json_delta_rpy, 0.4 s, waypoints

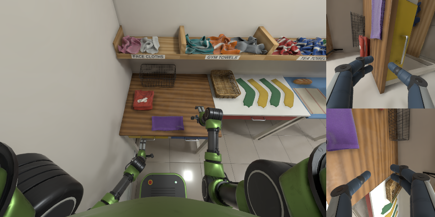R 560 -247 1002, 78 9 -62, 62 -1 78, 43, tips 0 -31 146, 12 30 147, -12 30 147. L 391 146 825, 92 -2 -39, -39 1 -92, 32, tips 0 25 145, 12 -24 147, -12 -24 146. Base. Head 0 57. Camera 101 0 1769, 54 0 -84, 0 -100 0

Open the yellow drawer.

{"right": {"position": {"x": -0.5, "y": -0.1, "z": -106.4}, "grip": 0.35, "thumb": {"thumb_x": 0.0, "thumb_y": -0.1, "thumb_z": 0.0}, "index": {"index_x": 0.0, "index_y": 0.0, "index_z": -0.1}, "middle": {"middle_x": 0.0, "middle_y": 0.1, "middle_z": -0.1}}, "left": {"position": {"x": -0.4, "y": 0.0, "z": -105.6}, "grip": 0.26, "thumb": {"thumb_x": 0.0, "thumb_y": 0.5, "thumb_z": -0.1}, "index": {"index_x": 0.0, "index_y": -0.6, "index_z": -0.1}, "middle": {"middle_x": 0.0, "middle_y": -0.1, "middle_z": -0.1}}, "head": {"pan": 0.0, "tilt": -0.1}}
